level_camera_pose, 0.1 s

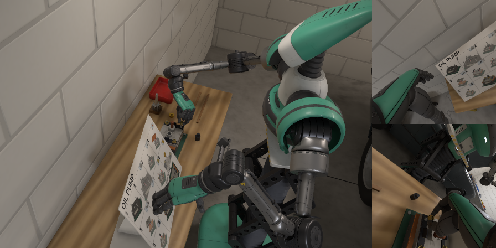R 93 1030 1155, -17 95 -26, 84 0 -55, 1, tips 15 35 124, 16 57 124, 7 45 63, -10 42 56, -22 42 51. L 68 790 554, 0 100 0, 100 0 -9, 96, tips 15 12 123, 21 -106 124, 4 -106 125, -13 -107 122, -28 -104 102. Base. Camera 1132, 7 67 74, 99 -11 0
R523758539483595474584500445001t500500500i500500500m500500500r500500500l500500500 L517697388500600500600500491096t500500500i500500500m500500500r500500500l500500500 B500500500

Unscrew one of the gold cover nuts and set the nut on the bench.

R522756543481596479572499430000t503517494i503486494m500499501l501500500
